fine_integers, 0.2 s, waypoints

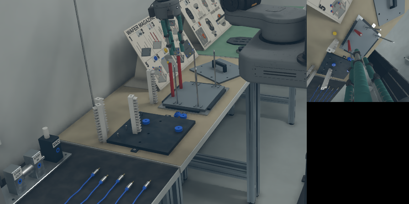R 515 -147 213, -12 -1 -99, -23 -97 4, 37. Base. Camera -254 1369 841, 46 -77 -45, -88 -46 -10
51499,-14686,21295,30926,-3674,-1869,3668,0,0,0

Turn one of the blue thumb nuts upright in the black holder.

49732,-9593,21395,31017,-1743,-3254,3666,1,-9,-1
